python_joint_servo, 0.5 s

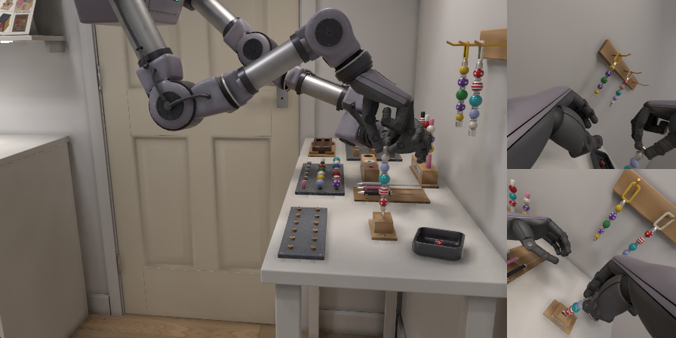R joints 19 6 101 9 -83 -3, 569 -292 162, 0 1 -100, 100 9 0, 3, tips 15 36 124, 21 54 126, 5 56 125, -12 42 56, -28 39 52. L joints 42 -17 27 100 -43 -51, 619 -186 142, 0 -98 -19, -95 6 -29, 21, tips 15 -29 125, 22 -65 126, 5 -65 125, -12 -65 122, -32 -65 109. Torso joints 620. Base. Camera 481 -1140 338, -17 95 -25, 99 17 -2
right.servo_j([0.338, 0.104, 1.760, 0.162, -1.454, -0.060])
right.gripper.move(0.003)
right.move_thumb(0.015, 0.036, 0.124)
right.move_index(0.021, 0.054, 0.126)
right.move_middle(0.005, 0.056, 0.125)
right.move_ring(-0.012, 0.042, 0.056)
right.move_little(-0.028, 0.039, 0.052)
left.servo_j([0.732, -0.305, 0.470, 1.751, -0.754, -0.889])
left.gripper.move(0.021)
left.move_thumb(0.015, -0.029, 0.125)
left.move_index(0.022, -0.065, 0.126)
left.move_middle(0.005, -0.065, 0.125)
left.move_ring(-0.012, -0.065, 0.122)
left.move_little(-0.032, -0.065, 0.109)
torso.move(0.620)
base.move(0.000, 0.000, 0.000)

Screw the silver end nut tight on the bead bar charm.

right.servo_j([0.445, -0.165, 1.470, -0.705, -1.552, 0.945])
right.gripper.move(0.000)
right.move_thumb(0.016, 0.047, 0.121)
right.move_index(0.021, 0.049, 0.124)
right.move_middle(0.005, 0.050, 0.123)
right.move_little(-0.027, 0.039, 0.052)
left.servo_j([0.734, -0.304, 0.465, 1.755, -0.753, -0.893])
left.gripper.move(0.020)
left.move_thumb(0.015, -0.030, 0.124)
left.move_index(0.022, -0.065, 0.125)
left.move_ring(-0.013, -0.065, 0.122)
